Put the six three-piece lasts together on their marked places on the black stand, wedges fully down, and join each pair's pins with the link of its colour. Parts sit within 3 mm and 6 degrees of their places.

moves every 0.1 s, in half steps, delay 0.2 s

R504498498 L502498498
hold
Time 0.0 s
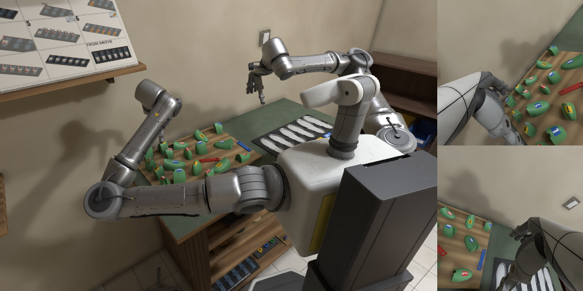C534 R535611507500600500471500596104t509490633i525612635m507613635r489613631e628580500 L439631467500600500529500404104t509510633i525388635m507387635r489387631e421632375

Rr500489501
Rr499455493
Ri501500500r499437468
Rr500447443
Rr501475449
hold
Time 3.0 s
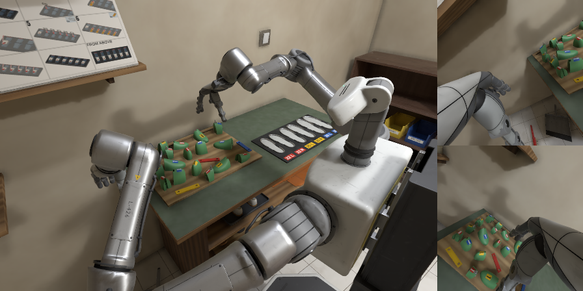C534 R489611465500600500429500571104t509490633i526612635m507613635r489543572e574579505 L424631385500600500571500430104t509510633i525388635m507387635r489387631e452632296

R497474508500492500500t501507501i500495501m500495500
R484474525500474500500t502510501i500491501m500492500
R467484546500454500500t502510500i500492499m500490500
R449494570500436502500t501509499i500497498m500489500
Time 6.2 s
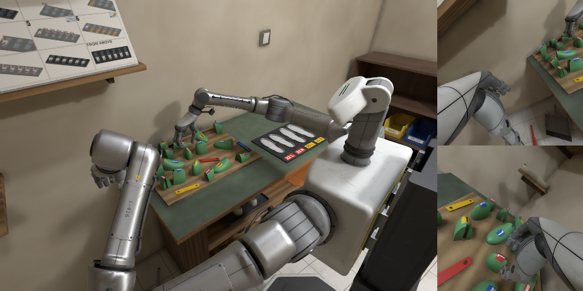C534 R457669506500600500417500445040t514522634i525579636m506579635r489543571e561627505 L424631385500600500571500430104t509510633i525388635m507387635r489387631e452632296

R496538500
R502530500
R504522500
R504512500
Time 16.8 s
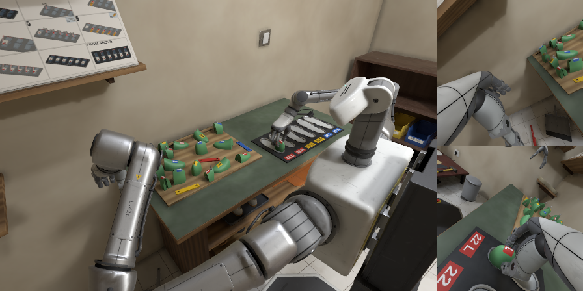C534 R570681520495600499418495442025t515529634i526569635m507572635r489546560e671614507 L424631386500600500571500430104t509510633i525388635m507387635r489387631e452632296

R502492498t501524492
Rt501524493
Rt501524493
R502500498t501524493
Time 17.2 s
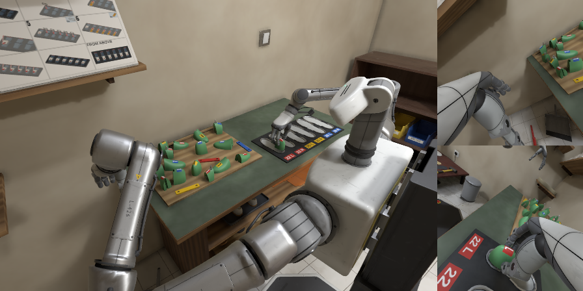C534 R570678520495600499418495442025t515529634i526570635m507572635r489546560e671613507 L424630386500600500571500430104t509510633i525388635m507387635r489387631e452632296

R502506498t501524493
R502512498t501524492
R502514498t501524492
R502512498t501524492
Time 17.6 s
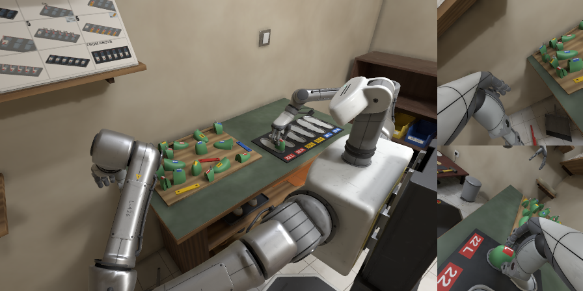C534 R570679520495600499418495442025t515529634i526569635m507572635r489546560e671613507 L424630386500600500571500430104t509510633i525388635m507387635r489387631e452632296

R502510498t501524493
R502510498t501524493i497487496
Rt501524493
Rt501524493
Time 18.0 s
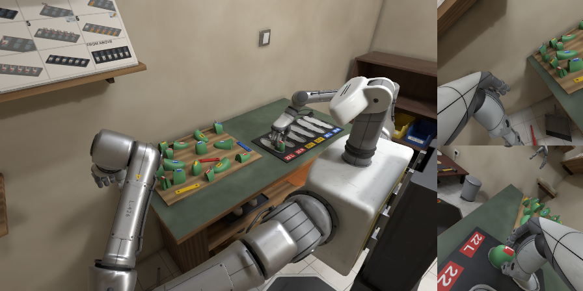C534 R570681520495600499418495442025t515529634i526570635m507572635r489546560e671614507 L424630385500600500571500430104t509510633i525388635m507387635r489387631e452632296

Rt501524493
Rt501524493
Rt501524493
R502500500t501524493
R502494500t501524493
R502486500t501524493
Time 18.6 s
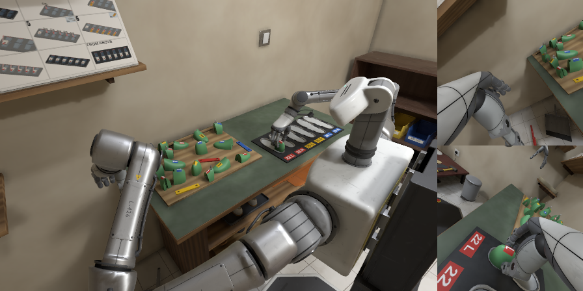C534 R570681520495600499419495442025t515529634i525570635m507572635r489546560e671614507 L424631385500600500571500430104t509510633i525388635m507387635r489387631e452632296

R502482498500500500500t501524493
R502484498t501525492
Rt501525492
R502498498t501525492i499488496
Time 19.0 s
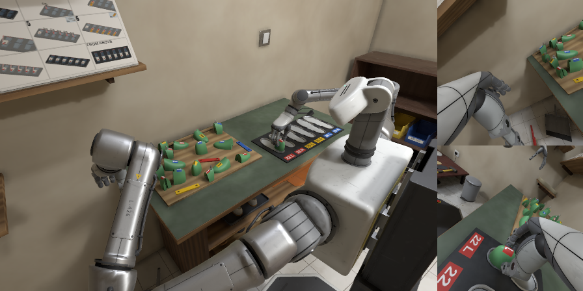C534 R570679520495600499419495442026t515529634i525569635m507572635r489546560e671613507 L424630386500600500571500430104t509510633i525388635m507387635r489387631e452632296

Rt501525492
Rt501525492
R498500500t501525492
R494502500500498498500t501525492e487506509
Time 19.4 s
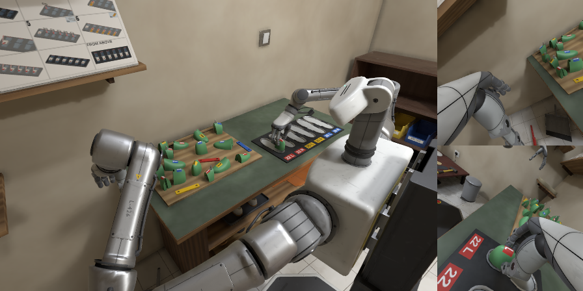C534 R570678520495600499419495442025t515529634i526569635m507572635r489546560e671613507 L424630386500600500571500430104t509510633i525388635m507387635r489387631e452632296

R492504499500496496500t501525492
R494506498t501525492
R498510498t501525492
R500512498t501525492
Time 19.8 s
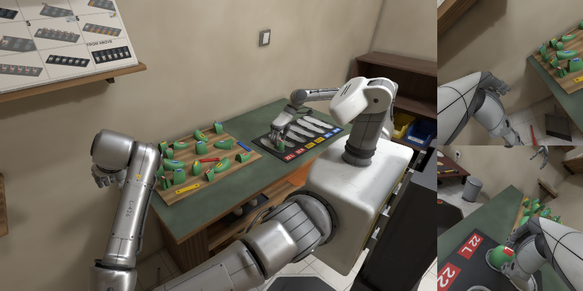C534 R569679520497600499419496441025t515529634i526569635m507572635r489546560e669614508 L424630386500600500571500430104t509510633i525388635m507387635r489387631e452632296

R500510498t501525492
R502508500t501525492
Rt501525492
Rt501525492
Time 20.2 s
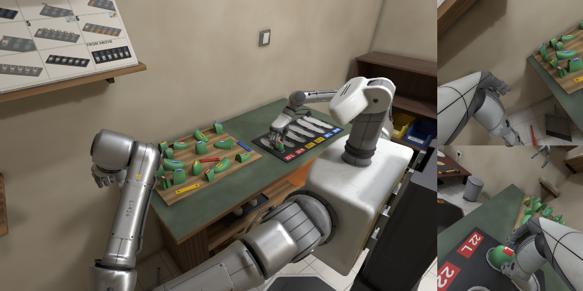C534 R568682520497600499420497441025t515529634i526569635m507572635r489546560e668616509 L424630386500600500571500430104t509510633i525388635m507387635r489387631e452632296

Rt501524493
Rt501524493
Rt500519495i498491497m499490496
Rt500506499i499497499m500497499
R502502500t500499500i500501500m500501500
hold
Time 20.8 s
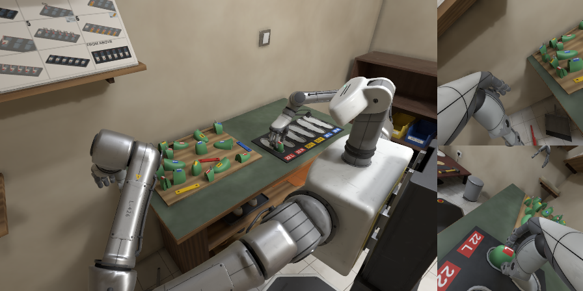C534 R568682520497600499420497441026t515529634i526569635m507572635r489546560e668616509 L424631386500600500571500430104t509510633i525388635m507387635r489387631e452632296

R502498498t500499500i500501500
R500480498m500501500
R498462498500498500500t500498500i500503500m500503500
R489442493500486500500t499494500i500508500m500507500r500499503
R477434486500472500500t499492500i500511500m500509500r500499506
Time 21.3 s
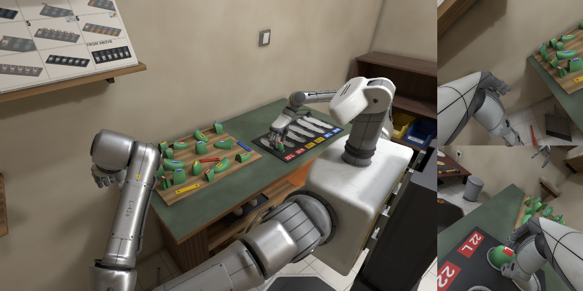C534 R568681520497600499419497441030t515526634i526571635m507574635r489546560e669615509 L424631386500600500571500430104t509510633i525388635m507387635r489387631e452632296

R454442479500452498500t498490500i500512500m500510500r500499506
R438458470500436498500r500499506
R428474467500426498500r500499505
R425482463500422498500r500499504e357546544
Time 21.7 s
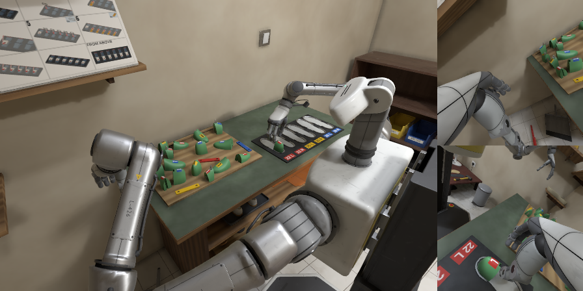C534 R563669517497600499432497426048t513519634i526582635m507583635r489545565e662617513 L424630385500600500571500430104t509510633i525388635m507387635r489387631e452632296

R427490463502422498500e350536533
R427494461502422500500r500499501e347528521
R427498461502422500500e350510511
R427500463502422500500r500500501e356478502
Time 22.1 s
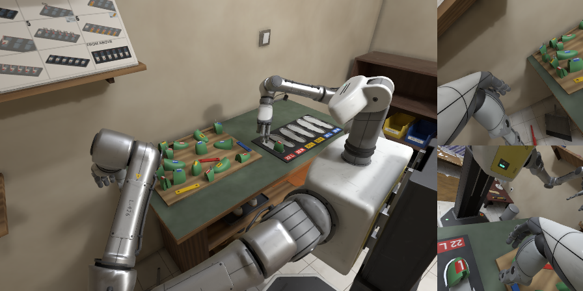C534 R549665511499600498479498402056t513515634i526586635m507587635r489544570e634627522 L424630386500600500571500430104t509510633i525388635m507387635r489387631e452631296

R427504463502422500500e361456494
R429508463502424500500e369446485
R435516466504430502500e380444478
R444522472504440502500e398448473
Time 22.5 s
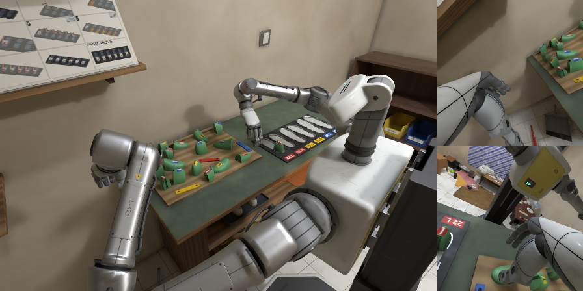C534 R533666503500600498535498406056t513515634i526586635m507587635r489544571e606624523 L424631386500600500571500430104t509510633i525388635m507387635r489387631e452631296

R465526480502458502500e426464477
R481522489500476502500e457478485
R496516496e481492493
R500504500e490496497
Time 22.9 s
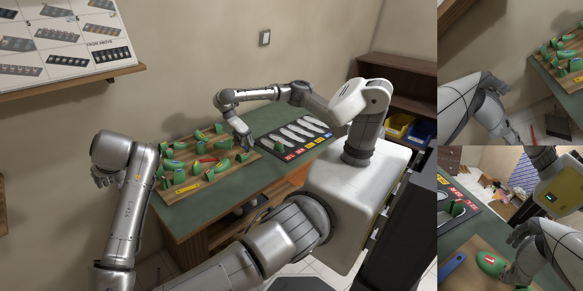C534 R521670497501600500571499430056t513515634i526586635m507587635r489544572e585614518 L424631385500600500571500430104t509510633i525388635m507387635r489387631e452632296

R504500500502500500500e496502498
hold
hold
hold
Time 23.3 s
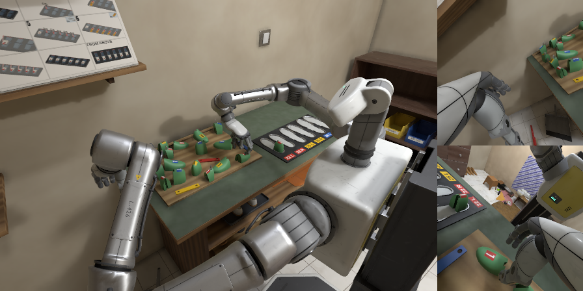C534 R520672497500600500574500433056t513515634i526586635m507587635r489544572e583612517 L424631386500600500571500430104t509510633i525388635m507387635r489387631e452632296

hold
R504498502
hold
hold
hold
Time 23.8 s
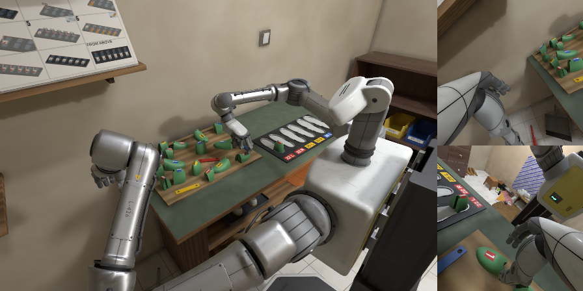C534 R520672497501600500574500433056t513515634i526586635m507587635r489544572e583612517 L424631386500600500571500430104t509510633i525388635m507387635r489387631e452632296

R502522500e494500496
R502542500e492506497
R502548500e494510496
R504540500498500502500
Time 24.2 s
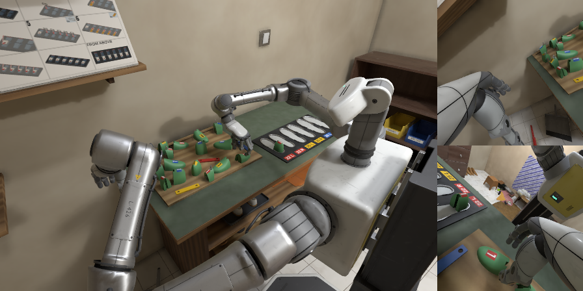C534 R520676497501600500574500433056t513515634i526586635m507587635r489544572e583612517 L424631385500600500571500429104t509510633i525388635m507387635r489387631e452632296

R504534500
R502524500
R502512500
R504504500
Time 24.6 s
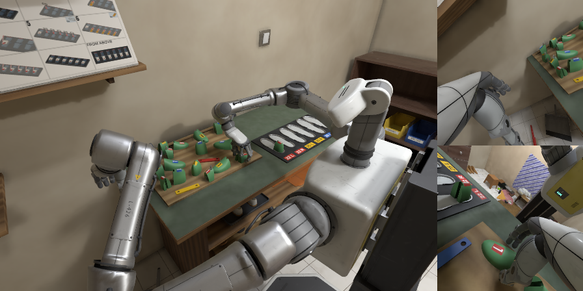C534 R520684497500600499574499433056t513515634i526586635m507587635r489544572e582615517 L424631386500600500571500430104t509510633i525388635m507387635r489387631e452632296

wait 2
Rt500502500i499498500m500498500
R502498500t501505500i499495500m500495500
Rt501505500m500495500
Rt501505500i500495500m500495500
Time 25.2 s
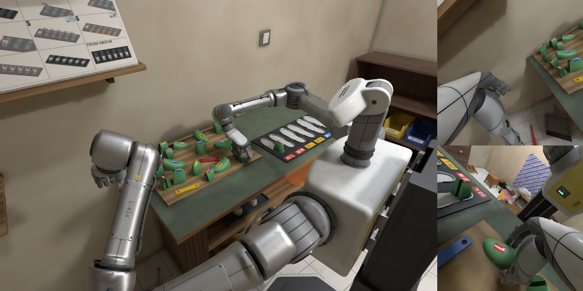C534 R520685497500600500574500433055t513515634i526586635m507587635r489544572e582616517 L424631385500600500571500430104t509510633i525388635m507387635r489387631e452632296

Rt501504500i500495500m500495500
Rt501504500i500495500m500495500
Rt500499500i501500500m500495500
Rt500499500i500501500m500495500
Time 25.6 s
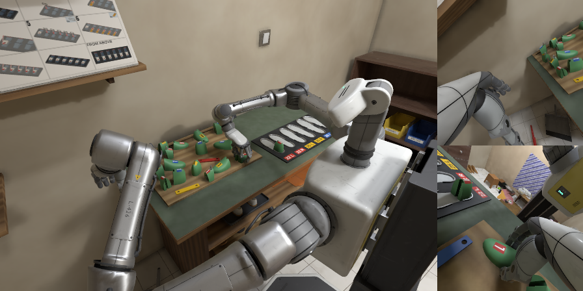C534 R520685497500600500574500433043t514520634i525580635m507580635r489544572e582616517 L424631385500600500571500430104t509510633i525388635m507387635r489387631e452632296

Rm500495500
Rt501508499i499496500m500498499r500500499
Rt502519497i499491499m500495498r500500497
Rt503528493i499487497m500491496
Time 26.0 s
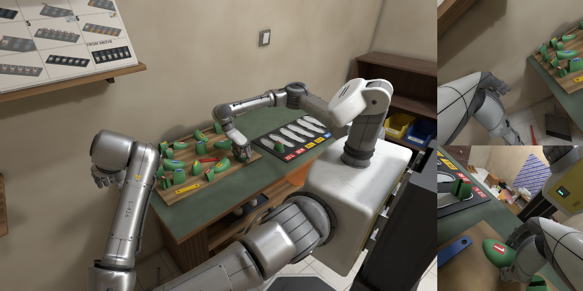C534 R520685497500600500574500433042t513519634i526580635m507575636r489544572e582616517 L424631385500600500571500430104t509510633i525388635m507387635r489387631e452632296

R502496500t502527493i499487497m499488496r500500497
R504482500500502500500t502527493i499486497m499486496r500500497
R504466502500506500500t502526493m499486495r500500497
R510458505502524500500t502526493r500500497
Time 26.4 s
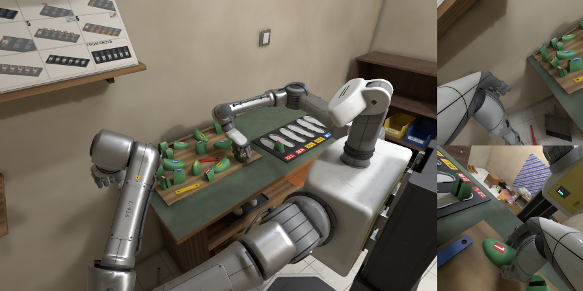C534 R520685497500600500574500433037t514523634i526578635m507576635r489544569e582616517 L424631386500600500571500430104t509510633i525388635m507387635r489387631e452632296

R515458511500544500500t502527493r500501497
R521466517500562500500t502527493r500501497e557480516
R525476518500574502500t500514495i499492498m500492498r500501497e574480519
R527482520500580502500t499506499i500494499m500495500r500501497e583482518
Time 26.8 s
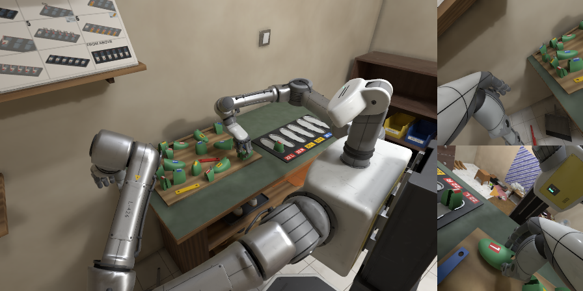C534 R522677498500600500562500422013t517538631i525569634m506567632r489544565e587612519 L424631385500600500571500430104t509510633i525388635m507387635r489387631e452632296

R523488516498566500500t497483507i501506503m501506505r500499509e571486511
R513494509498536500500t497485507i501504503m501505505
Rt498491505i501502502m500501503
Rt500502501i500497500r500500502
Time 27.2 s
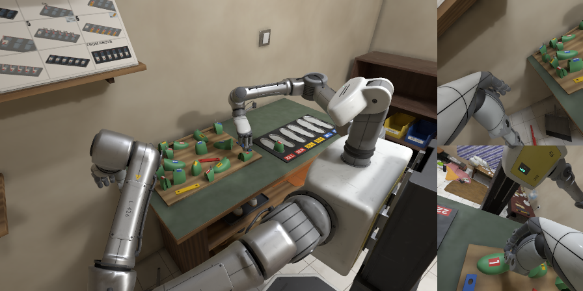C534 R526674502501600501516501401000t518547629i525563633m506560632r489545563e603608522 L424630386500600500571500430104t509510633i525388635m507387635r489387631e452632296

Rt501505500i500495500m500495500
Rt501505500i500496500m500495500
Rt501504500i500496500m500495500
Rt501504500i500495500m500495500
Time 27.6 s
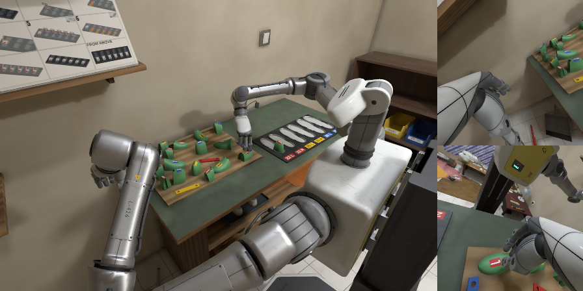C534 R526673503501600500511500401007t517539634i525564635m507561635r489544571e604608522 L424631386500600500571500430104t509510633i525388635m507387635r489387631e452632296

R502494500t499496500i500502500m500505500
R502482500500504500500t499491500i500507500m500510500
R502474500500512500500t498488500i500511500m500514500
R502480498500532500500t498488500i500511500m500512500
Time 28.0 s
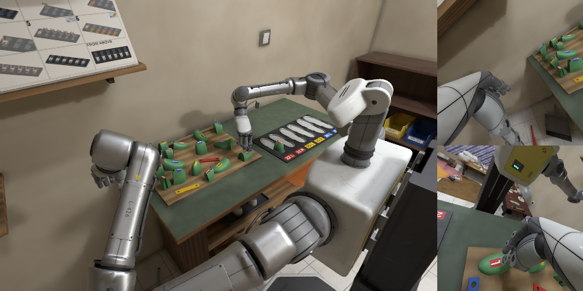C534 R526673503500600500511500401000t517543634i525559635m507557635r489544571e604608522 L424631386500600500571500430104t509510633i525388635m507387635r489387631e452632296

R502488498500554500500t498489500i500511500m500512500
R500494498500572502500t498489500i500511500m500511500e558484502
R500496498500580502500t498489500i500511500m500511500
R500496498500582502500t498489500i500510500m500510500e568474495
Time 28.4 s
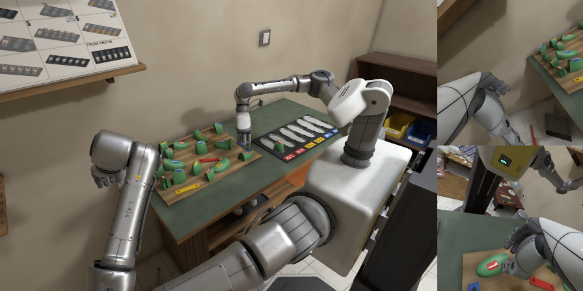C534 R526669502501600500489500401028t515528634i525573635m507573635r489544571e610605522 L424631385500600500571500430104t509510633i525388635m507387635r489387631e452632296

R500498498500582502500i500507500m500507500
R500498498500584502500e557464488
R500498498500584502500
R500498496500582504500
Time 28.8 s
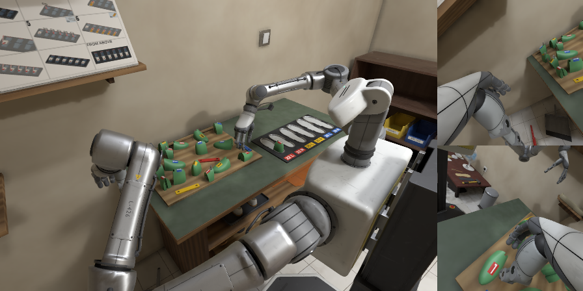C534 R525669502502600501436502423054t513516634i525586635m507586635r489544571e623599521 L424631386500600500571500430104t509510633i525388635m507387635r489387631e452632296

R500498494500578504500
R500500494500576504500
R500500494500578502500
R500502494502582502500
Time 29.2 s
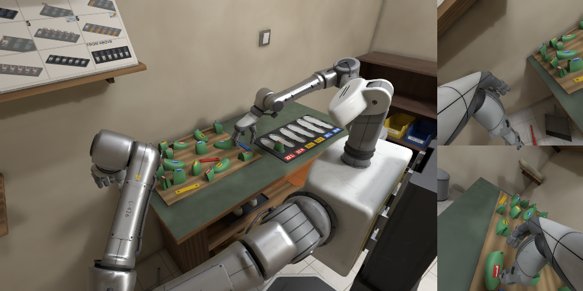C534 R525669502502600500404502471056t513514634i525587635m507587635r489544571e632593519 L424631385500600500571500430104t509510633i525388635m507387635r489387631e452632296

R498502494502582504500
R496506496502580504500e459526511
R496508496502574502500
R498512498502556500500
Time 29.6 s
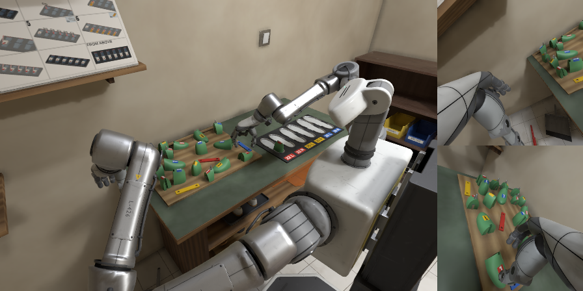C534 R524669501501600500404501527056t513514634i525587635m507587635r489544571e632598520 L424631386500600500571500430104t509510633i525388635m507387635r489387631e452632296

R500512498502536500500
R502508498502518500500
hold
R504500500
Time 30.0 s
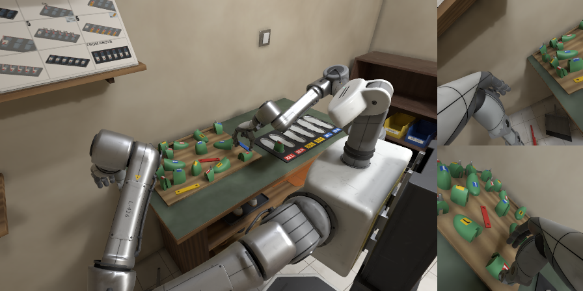C534 R524672501500600500423500564056t513514634i525587635m507587635r489544571e623602522 L424631386500600500571500430104t509510633i525388635m507387635r489387631e452632296

R504500500500500500500
R502504500
R502520500
R502540500
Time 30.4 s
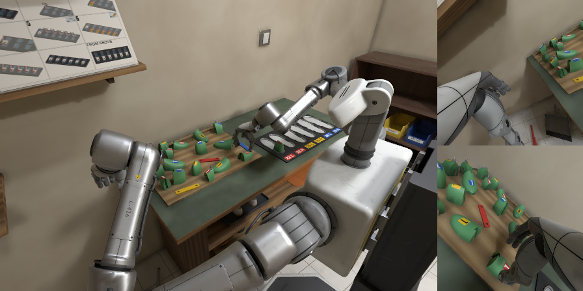C534 R524672500500600500425500566056t513514634i525587635m507587635r489544571e622602522 L424631386500600500571500430104t509510633i525388635m507387635r489387631e452632296

R502548500
R502544500
R502534500
R502524500
